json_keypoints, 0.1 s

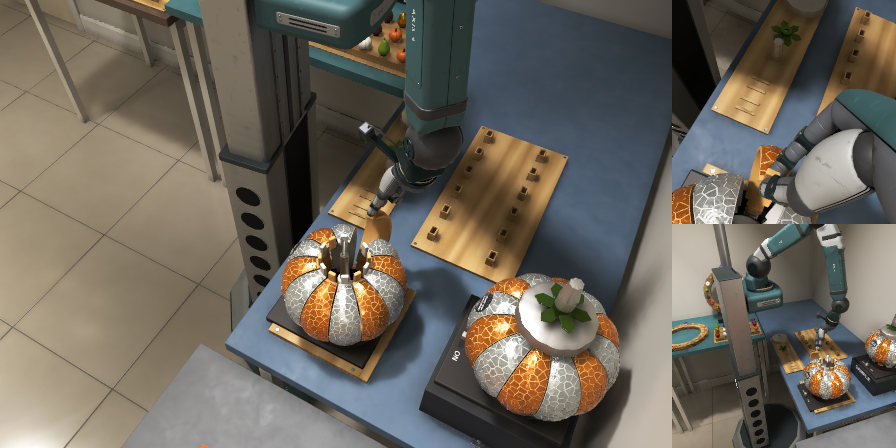R 240 -250 192, -42 -34 -84, 17 88 -45, 0, tips 16 39 124, 17 55 126, 7 45 63. Base. Camera 419 -864 978, -23 56 -79, 92 38 0
{"arm": {"points": [290.3, -208.4, 293.0, 237.8, -258.4, 196.9, 241.3, -240.8, 187.9], "thumb": [15.9, 39.5, 124.1], "index": [16.5, 55.3, 125.6], "middle": [6.7, 44.6, 63.1]}, "base": [0.0, 0.0, 0.000]}

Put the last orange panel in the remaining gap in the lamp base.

{"arm": {"points": [286.4, -229.8, 294.9, 235.9, -279.4, 197.5, 239.4, -261.3, 188.6], "thumb": [16.4, 48.6, 121.1], "index": [18.2, 44.2, 121.6]}}
